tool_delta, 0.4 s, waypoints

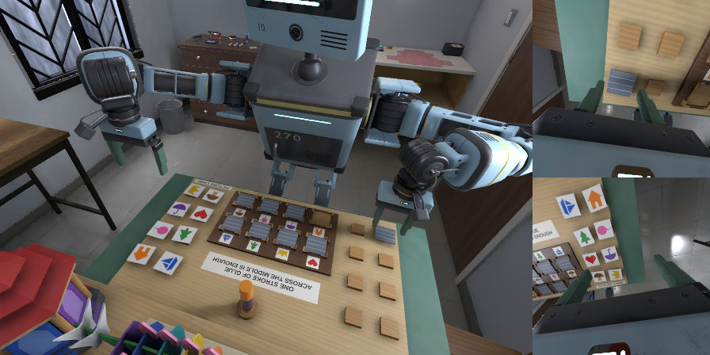R -296 387 505, 0 100 0, -96 0 30, 110. L 328 522 435, -1 100 -1, -93 0 37, 58. Base. Camera 1434, 1 64 77, 100 -2 0

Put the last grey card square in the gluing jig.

R500500500 L499499525501499501500 B500500500
